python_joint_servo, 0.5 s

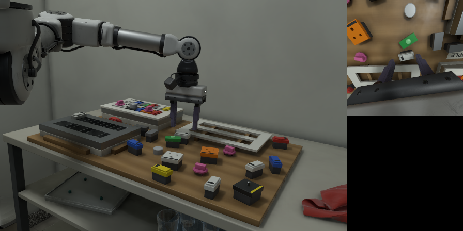R joints -51 101 93 105 80 84 106, 732 -13 76, 0 0 -100, -35 94 0, 57. Torso joints 634. Base. Camera 70 -532 339, 73 62 -27, 66 -75 5
arm.servo_j([-0.892, 1.765, 1.629, 1.836, 1.397, 1.467, 1.858])
arm.gripper.move(0.057)
torso.move(0.634)
base.move(0.000, 0.000, 0.000)

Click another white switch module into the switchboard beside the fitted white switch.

arm.servo_j([-0.899, 1.752, 1.644, 1.840, 1.414, 1.453, 1.859])
